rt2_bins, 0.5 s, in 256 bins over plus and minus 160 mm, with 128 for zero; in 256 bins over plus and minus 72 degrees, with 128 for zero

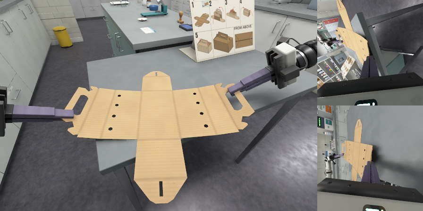R 495 -288 50, 4 80 -60, -2 -60 -80, 1. L 433 222 47, 38 -75 -54, 4 59 -80, 1. Base. Head -5 44. Camera 152 -7 336, 72 -6 -69, -9 -100 0

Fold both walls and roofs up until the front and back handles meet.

0 129 147 168 98 130 127 255 127 110 169 157 126 128 254 128 128 128 128 128
